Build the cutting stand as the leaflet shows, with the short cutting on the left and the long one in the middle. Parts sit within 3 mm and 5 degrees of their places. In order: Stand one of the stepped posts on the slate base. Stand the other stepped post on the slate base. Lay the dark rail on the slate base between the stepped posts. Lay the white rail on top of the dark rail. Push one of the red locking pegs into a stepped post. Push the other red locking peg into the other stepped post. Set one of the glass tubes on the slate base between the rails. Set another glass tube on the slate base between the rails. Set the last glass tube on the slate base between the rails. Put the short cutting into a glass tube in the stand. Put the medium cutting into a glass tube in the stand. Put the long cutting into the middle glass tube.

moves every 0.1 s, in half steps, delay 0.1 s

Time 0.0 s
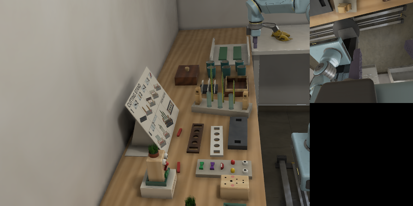C527 R608652676500600499519501598072e657597610

hold
R498492500500498500500
R494482499500494500496
R472484498500484500500
R444496495500474500496
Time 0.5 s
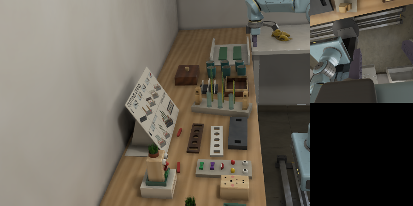C527 R606650676500600499514501599068e656597611

R426514495500468500500
R418528493500464500496
R417534497500462500500
R415538499500462500497
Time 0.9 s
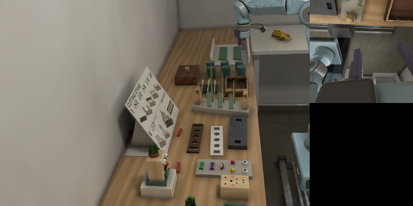C527 R589655675501600499487501599060e650601621

R417540501500464502500
R418540504500464502496
R418540509500462500500e451542557
R417540515500462500496
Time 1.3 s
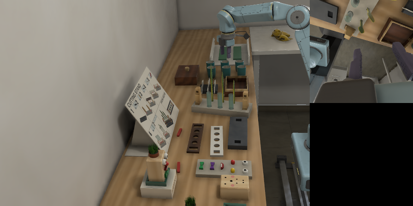C527 R571663675500600499460501592053e640609632

R420540522500462500500
R421540524502462502496
R425544525502462502500
R429552525500462500497
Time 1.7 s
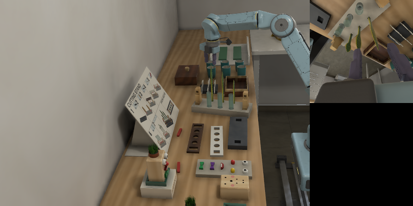C527 R553672680500600500435500576044e626620642

R436562522500462500500
R448570520500464500496
R463578515502464502500
R474584510502464502500e485544530
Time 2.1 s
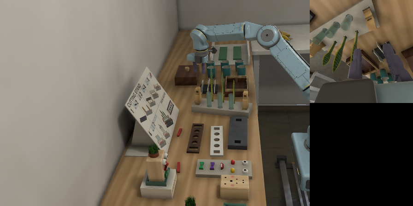C527 R542688684500600499416501555037e615633648

R487570506500470500500e496534526
R495550503500480500500e499522518
R498526500500490502500
hold
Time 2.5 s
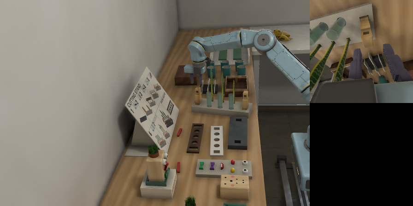C527 R540699685500600499409500541037e614638652

R500500500500500500500
hold
R500500500
R500510500
R500524502
R501538504
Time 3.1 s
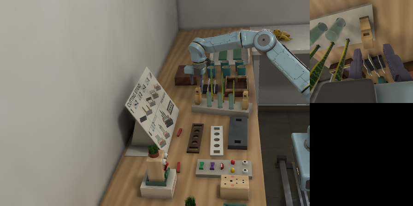C527 R540701685500600499409500540037e614639653

R502546502
R500540500
R498528502
R498516502
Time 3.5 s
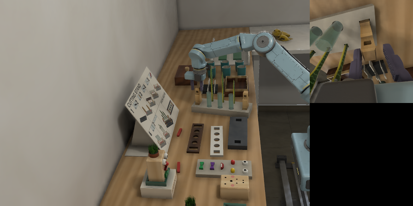C527 R540709685500600499409500541037e614642655

hold
hold
R500498500500500498478
hold
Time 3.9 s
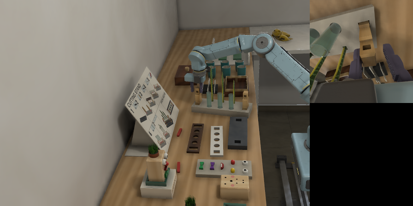C527 R540711686500600499409500541037e614643655

R500500500500500500500
hold
R500500500
hold
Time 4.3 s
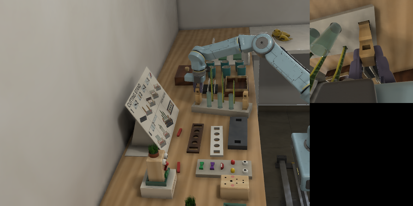C527 R540710686500600499409501541022e614642655

hold
R500500500500500500490
hold
hold
hold
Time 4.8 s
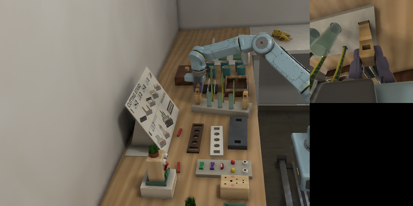C527 R540710686500600499409501541021e613642655

hold
R500486500
R500468500
R500446498500504500500
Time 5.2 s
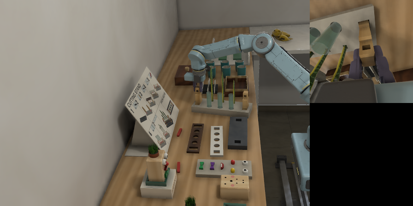C527 R540707686500600499409501541021e613641654

R500434498500510500500
R501420494500522500500
R506412489500532500500
R512412476500538500500e514458474
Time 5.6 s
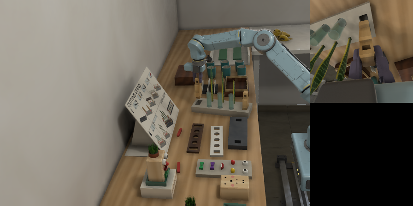C527 R540691684500600499416501554021e613635649

R519422458500538500500
R528448440500538500500
R536470425500538500500
R541490419500538500500
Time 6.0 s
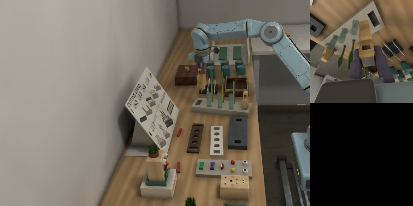C527 R546678672500600500435500576021e622622641

R543504420498538500500
R549510421498540500500
R556508426500540498500
R559506430500538498500
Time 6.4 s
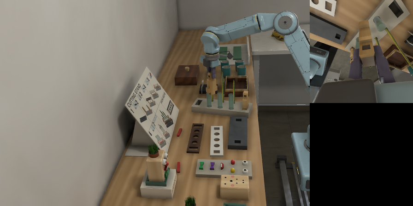C527 R557680655500600500460500592021e632610631

R563508433500538500500e551456443
R568514438500538500500
R568522442500538500500
R559540448500538500500
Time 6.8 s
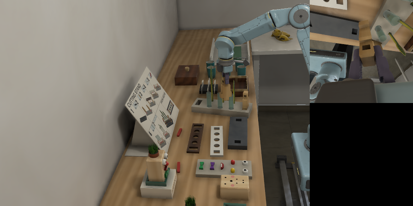C527 R571683641500600500488500599021e643601617

R551558461500538500500
R534574475498536500500
R521578483498534500500
R509562493500524498500
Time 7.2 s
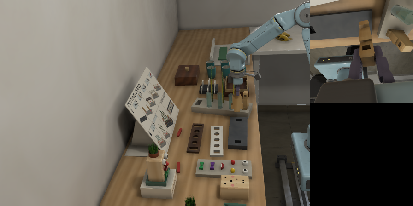C527 R579698635500600499515501599021e643600614

R503540496500514498500
R500518500500506500500
R500506500
R500500500
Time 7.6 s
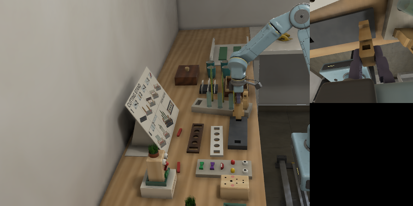C527 R580704634501600499522501598021e641601617

hold
hold
R500504500
R498510498
R500514498
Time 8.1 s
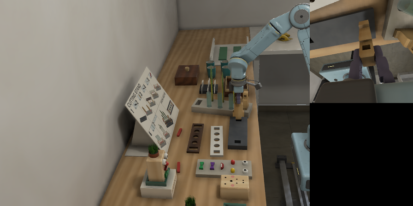C527 R580705634500600499522501598021e640601617

R500514498
R500516500
R500518500
R500518500
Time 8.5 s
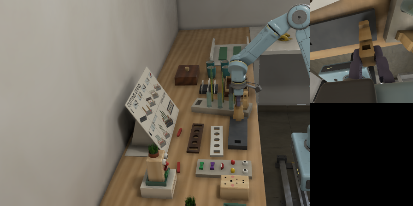C527 R580708634501600499522501598021e639602619

R500512500
R500506500502502500500
hold
R500500500500500500500
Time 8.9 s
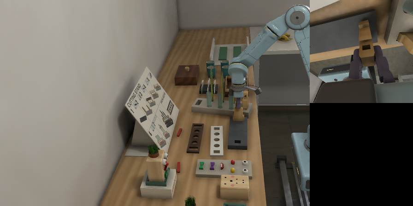C527 R580710634500600500523500597021e638603620

hold
hold
R500500500500500500510
hold
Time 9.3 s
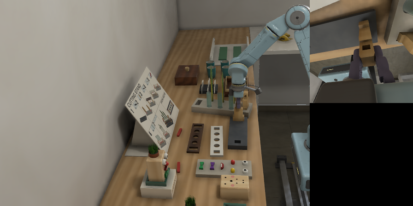C527 R580710634500600499523501597023e638603620

hold
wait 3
R498498498
R498490498
R500470498
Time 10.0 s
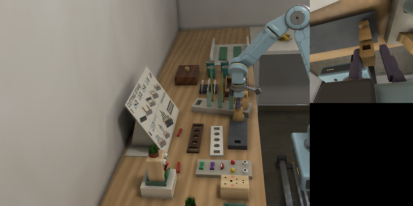C527 R579710634500600499523501597031e638603619

R502452502500500500503
R510442516500506500503e532484477
R521442536500510500504
R535456564500514500500
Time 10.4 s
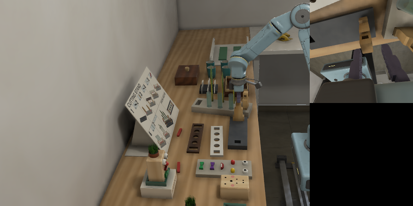C527 R581699636500600499525500597036e644599614

R544474582500516500500
R547494586500518500500
R543510577502516500503
R527524549502510500500
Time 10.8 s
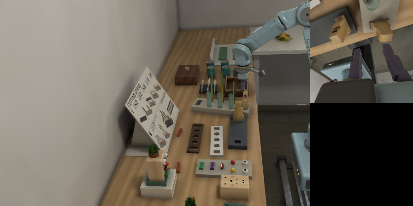C527 R590695653500600500537500593039e649600617

R513528522500506500500
R503518507
hold
hold
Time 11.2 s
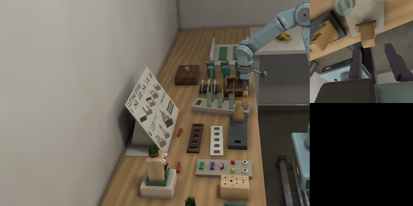C527 R592699658500600500541500591040e648601620

hold
R500516498
R500532498
R500542498
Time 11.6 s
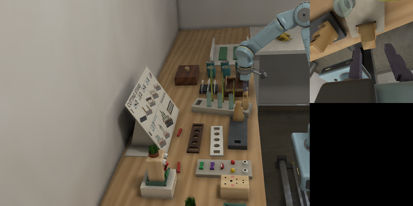C527 R593703657500600500541500591040e647602622

R500542500e493514529
R502536502
R501524504
R500510500
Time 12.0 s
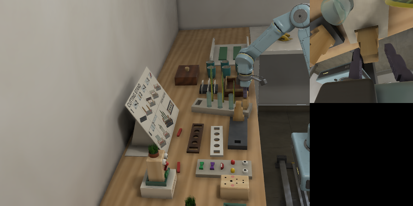C527 R593710658500600500541500591040e646604627

hold
hold
R500500500500500500479
hold
hold
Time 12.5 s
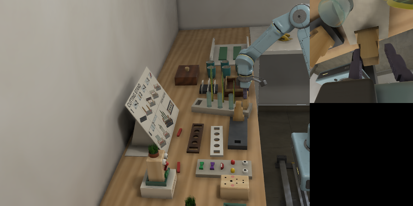C527 R593710658500600500540500591035e646604627

hold
hold
hold
hold
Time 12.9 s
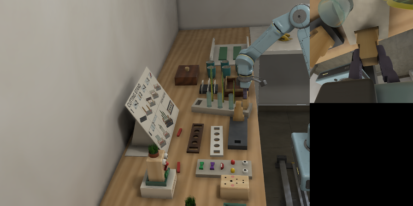C527 R593710658500600500541500591026e646604627

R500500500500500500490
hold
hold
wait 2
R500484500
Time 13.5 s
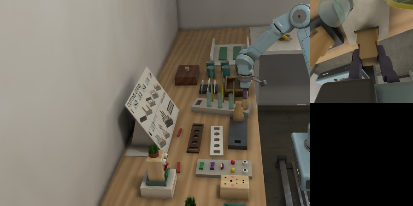C527 R593710658500600500541500591025e646604627

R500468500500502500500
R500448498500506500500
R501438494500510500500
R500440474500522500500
